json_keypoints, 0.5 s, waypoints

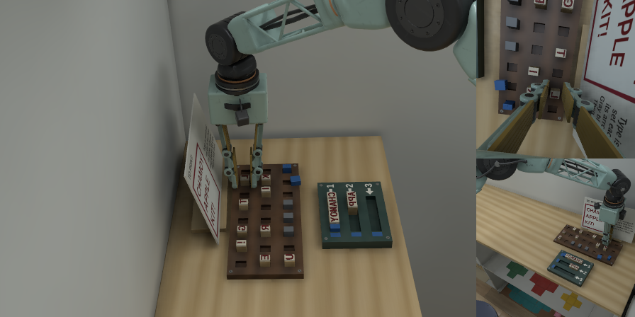R 718 738 925, -1 0 -100, 0 100 0, 29. Base. Camera -440 648 1850, 80 7 -60, 4 -100 -6
{"arm": {"points": [719.5, 738.7, 1045.3, 718.4, 714.0, 925.3, 718.5, 763.0, 925.3]}, "base": [0.0, 0.0, 0.000]}

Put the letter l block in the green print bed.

{"arm": {"points": [718.6, 738.6, 1045.6, 718.6, 723.1, 925.6, 718.6, 754.2, 925.6]}, "base": [-0.2, 0.0, -0.001]}
